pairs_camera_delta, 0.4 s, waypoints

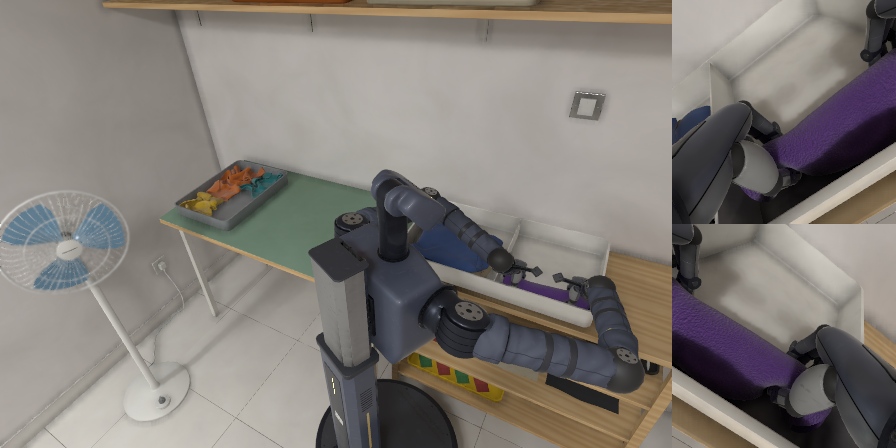R 753 250 1374, -1 73 68, 42 -62 67, 13, tips 17 32 124, 21 60 125, 4 59 125, -12 55 122, -27 56 109. L 620 211 1448, 23 80 55, -61 56 -56, 15, tips 14 -24 126, 21 -55 126, 4 -54 127, -13 -48 122, -28 -49 109. Base. Camera 1880, -9 -79 -60

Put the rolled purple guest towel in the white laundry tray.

R: position x=+0 y=+1 z=+1 rotation rx=-0.2 ry=-0.3 rz=+0.4 grip=+24 thumb thumb_x=-2 thumb_y=-16 thumb_z=+0 index index_x=+0 index_y=+18 index_z=+0 middle middle_x=+0 middle_y=+15 middle_z=+0 ring ring_x=+0 ring_y=+18 ring_z=+1 little little_x=-2 little_y=+20 little_z=+2 | L: position x=+1 y=+1 z=+1 rotation rx=-0.7 ry=-0.1 rz=+0.3 grip=+21 thumb thumb_x=+1 thumb_y=+10 thumb_z=-1 index index_x=+0 index_y=-20 index_z=+1 middle middle_x=+0 middle_y=-19 middle_z=+0 ring ring_x=-2 ring_y=-30 ring_z=+2 little little_x=-2 little_y=-27 little_z=+2 | base forward=+0 left=+0 turn_left=+0.0
